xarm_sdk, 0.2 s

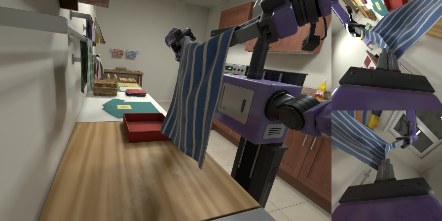R 415 43 446, 11 98 -13, -70 17 69, 2. L 409 256 451, 41 -82 -40, 58 58 -57, 6. Base. Camera 690 623 393, -33 -90 -30, -94 31 11
right.set_servo_cartesian([415.4, 43.2, 445.7, 100.8, 45.3, -178.9])
right.set_gripper_position(17)
left.set_servo_cartesian([408.9, 255.5, 451.0, -125.0, 45.4, -179.8])
left.set_gripper_position(58)
base.move(0.0, 0.0, 0.0)

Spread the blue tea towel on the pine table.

right.set_servo_cartesian([415.5, 43.1, 445.7, 100.7, 45.2, -179.0])
right.set_gripper_position(0)
left.set_servo_cartesian([409.2, 255.5, 450.9, -125.0, 45.4, -179.7])
left.set_gripper_position(20)
base.move(-0.1, 0.0, 0.0)
